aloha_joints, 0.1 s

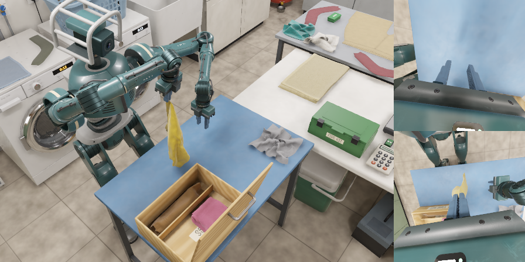R joints 127 -3 -95 75 141 -96 72, 330 95 1191, -24 1 -97, -11 99 3, 3. L joints 93 73 -104 127 86 -78 -36, 350 279 919, 1 -5 -100, 100 -1 1, 38. Torso joints 402. Base. Camera 1146 -596 2084, -48 50 -72, 75 66 -4
[1.620, 1.269, -1.812, 2.214, 1.492, -1.359, -0.630, 0.35, 2.218, -0.048, -1.655, 1.307, 2.458, -1.680, 1.251, 0.02, 0.402, 0.000, 0.000, 0.000]

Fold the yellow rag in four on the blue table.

[1.620, 1.269, -1.812, 2.214, 1.493, -1.359, -0.630, 0.35, 2.240, -0.075, -1.684, 1.280, 2.493, -1.663, 1.322, 0.05, 0.402, 0.000, 0.000, 0.000]
